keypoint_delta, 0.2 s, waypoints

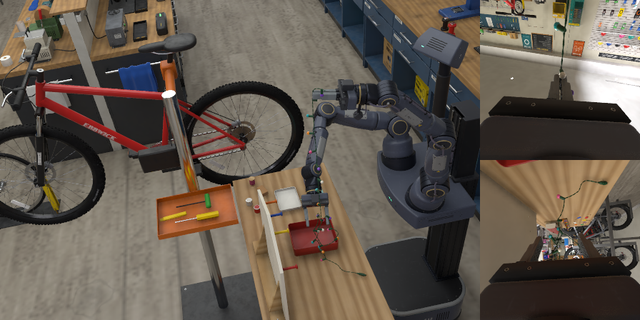R 117 1584 1458, 0 54 -84, 100 0 0, 71. L 126 901 1376, -99 -10 3, -3 0 -100, 2. Camera 1796, -8 63 77, 99 13 0

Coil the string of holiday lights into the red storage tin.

R529487497497500504474471477 L500500500500500504500500495
